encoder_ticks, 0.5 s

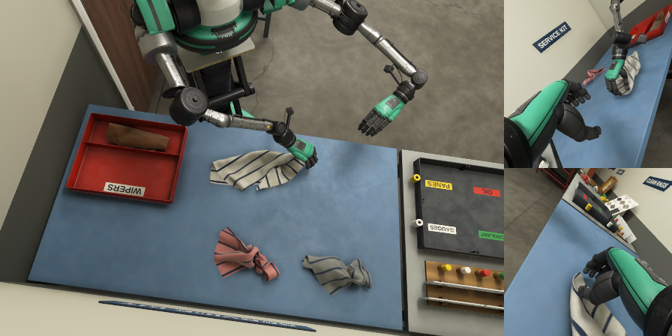R joints 81 4 -117 75 27 -29 77, 508 159 852, 16 14 -98, 72 66 21, 26, tips 15 26 124, 21 67 125, 4 68 125, -13 68 121, -28 70 109. L joints 56 56 -44 52 128 -86 -90, 532 369 1009, 13 -41 -90, -23 87 -43, 59, tips 15 -10 124, 21 -84 125, 4 -84 125, -13 -84 121, -27 -86 109. Torso joints 330. Base. Camera 848 -331 2083, -29 21 -93, 43 90 7
2975,2094,721,2903,2358,1716,2921,26,15,26,124,21,67,125,4,68,125,-13,68,121,-28,70,109,2684,2684,1548,2641,3506,1075,1020,59,15,-10,124,21,-84,125,4,-84,125,-13,-84,121,-27,-86,109,330,0,0,2048

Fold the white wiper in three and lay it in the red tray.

3028,2111,740,2955,2424,1669,2905,34,15,22,124,21,72,125,4,72,125,-13,72,121,-28,74,109,2591,2755,1561,2816,3511,1257,1132,51,15,-16,124,21,-79,125,4,-82,125,-13,-81,121,-27,-84,109,330,0,0,2048
